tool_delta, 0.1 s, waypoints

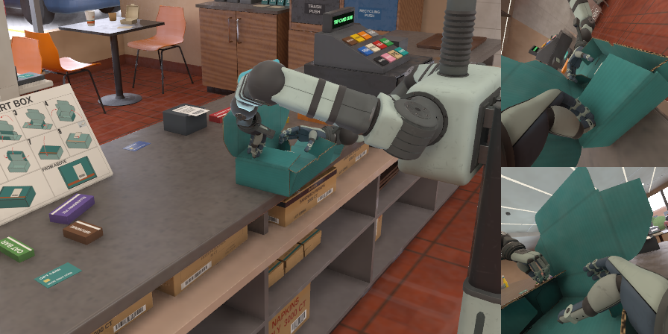R 124 632 1664, -56 17 -81, -81 -29 50, 77, tips 13 -5 104, 18 84 105, 3 84 105, -10 84 102. L 6 613 1532, -14 98 11, -43 4 -90, 0, tips 12 -34 103, 17 -42 103, 4 -46 104, -10 -43 102. Base. Camera 1654, -1 39 92, 100 2 0

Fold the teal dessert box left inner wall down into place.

R500501498501502506501t500500500i500500500m500500500r499501499 L500503507500501500500t501492497i500501500m500502499r500500500 B500500500
